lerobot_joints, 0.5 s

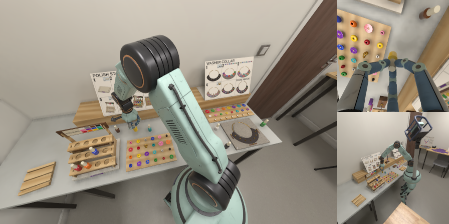R joints -4 31 104 -1 39 49, 492 35 945, 2 0 -100, 72 -70 1, 12, tips 0 -15 146, 11 6 145, -12 7 145. Torso joints 307. Base. Head -43 49. Camera 27 157 1557, 48 -45 -75, -68 -73 0
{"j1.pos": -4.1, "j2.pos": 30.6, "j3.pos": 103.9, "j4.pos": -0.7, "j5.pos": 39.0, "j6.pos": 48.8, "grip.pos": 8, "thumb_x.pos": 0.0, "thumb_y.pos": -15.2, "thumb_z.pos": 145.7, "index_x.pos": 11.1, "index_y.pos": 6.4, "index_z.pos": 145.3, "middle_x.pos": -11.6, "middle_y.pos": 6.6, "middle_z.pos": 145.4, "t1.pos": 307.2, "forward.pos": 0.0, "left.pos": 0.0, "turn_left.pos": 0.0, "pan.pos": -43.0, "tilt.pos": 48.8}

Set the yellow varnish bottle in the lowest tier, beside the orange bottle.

{"j1.pos": -18.9, "j2.pos": 21.8, "j3.pos": 107.4, "j4.pos": -2.7, "j5.pos": 45.3, "j6.pos": 64.5, "grip.pos": 0, "thumb_x.pos": 0.0, "thumb_y.pos": -7.1, "thumb_z.pos": 141.7, "index_x.pos": 2.2, "index_y.pos": 1.5, "index_z.pos": 140.5, "middle_x.pos": -2.5, "middle_y.pos": 0.8, "middle_z.pos": 140.4, "t1.pos": 307.1, "forward.pos": 0.0, "left.pos": 0.1, "turn_left.pos": 0.0, "pan.pos": -42.9, "tilt.pos": 48.8}
